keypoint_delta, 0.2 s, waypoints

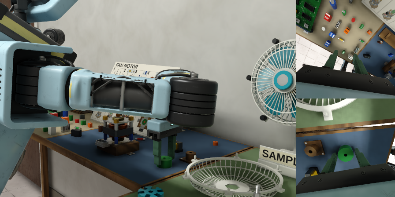R 53 346 980, 0 100 0, -65 0 -76, 56. L -379 202 1405, 0 100 0, 88 1 -47, 47. Base. Camera 371, 0 17 99, 100 -1 0

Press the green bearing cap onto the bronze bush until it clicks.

R500504500499501500499501500 B500500500
